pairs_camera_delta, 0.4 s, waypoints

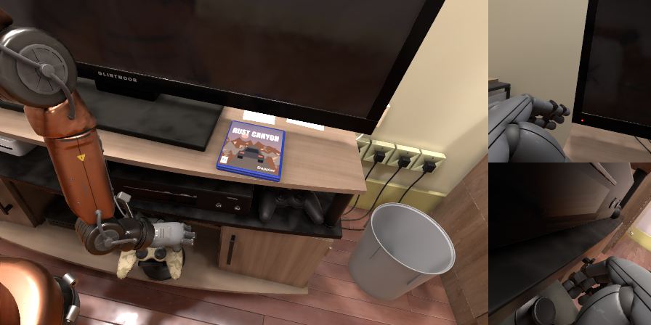R -169 184 703, -2 40 91, 100 -7 5, 43, tips 13 12 104, 18 67 105, 3 67 105, -10 68 102. L -868 -196 420, 68 3 73, 40 82 -41, 81, tips 13 10 103, 18 -89 104, 3 -89 105, -11 -90 102. Camera 934, 12 -72 -68

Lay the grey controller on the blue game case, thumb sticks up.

R: position x=+0 y=-1 z=+0 rotation rx=+0.0 ry=+0.7 rz=+0.0 grip=-9 thumb thumb_x=+0 thumb_y=+3 thumb_z=+0 index index_x=+0 index_y=-6 index_z=+0 middle middle_x=+0 middle_y=-6 middle_z=+0 ring ring_x=+0 ring_y=-6 ring_z=+0 | L: position x=+0 y=+0 z=+0
